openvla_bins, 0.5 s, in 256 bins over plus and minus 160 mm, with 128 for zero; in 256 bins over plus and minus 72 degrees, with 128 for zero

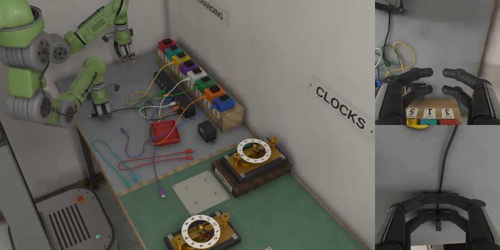R -368 -45 1780, 1 73 68, 43 61 -66, 0, tips 18 -6 126, 18 5 126, -18 8 127, -18 -7 127. L -283 -303 1850, 0 74 68, -49 -59 64, 15, tips 18 16 131, 18 -16 131, -18 -16 130, -18 16 130. Base. Camera 1966, -1 -74 -68

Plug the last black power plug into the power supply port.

128 128 128 128 128 128 0 128 132 125 128 124 124 128 124 125 128 132 125 128 128 128 128 128 128 31 128 128 128 128 128 128 128 128 128 128 128 128 128 128 128
